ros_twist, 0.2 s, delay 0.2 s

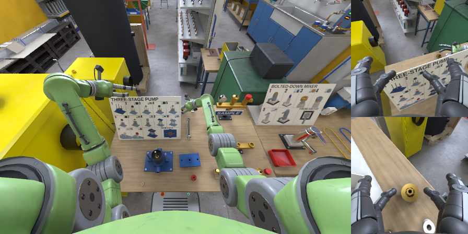R 701 -47 41, 41 58 -71, 82 -58 0, 126, tips 18 -86 141, 18 84 142, -18 40 147, -18 -39 147. L 567 284 346, 72 -26 -64, -34 -94 0, 126, tips 18 85 141, 18 -84 142, -18 -39 147, -18 39 147. Base. Head 0 55. Camera 106 1 753, 57 0 -82, 0 -100 0

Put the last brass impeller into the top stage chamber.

right_twist: {linear: {x: 0.000, y: 0.000, z: 0.000}, angular: {x: 0.00, y: 0.00, z: 0.00}}
right_gripper: {position: 0.126}
right_thumb: {thumb_x: 0.000, thumb_y: 0.000, thumb_z: 0.000}
right_index: {index_x: 0.000, index_y: 0.000, index_z: 0.000}
right_middle: {middle_x: 0.000, middle_y: -0.021, middle_z: 0.001}
right_ring: {ring_x: 0.000, ring_y: 0.020, ring_z: 0.000}
left_twist: {linear: {x: 0.000, y: 0.000, z: 0.000}, angular: {x: 0.00, y: 0.00, z: 0.00}}
left_gripper: {position: 0.126}
left_thumb: {thumb_x: 0.000, thumb_y: 0.000, thumb_z: 0.000}
left_index: {index_x: 0.000, index_y: 0.000, index_z: 0.000}
left_middle: {middle_x: 0.000, middle_y: 0.000, middle_z: 0.000}
left_ring: {ring_x: 0.000, ring_y: 0.000, ring_z: 0.000}
cmd_vel: {linear: {x: 0.000, y: 0.000}, angular: {z: 0.00}}
head: {pan: 0.00, tilt: 0.00}
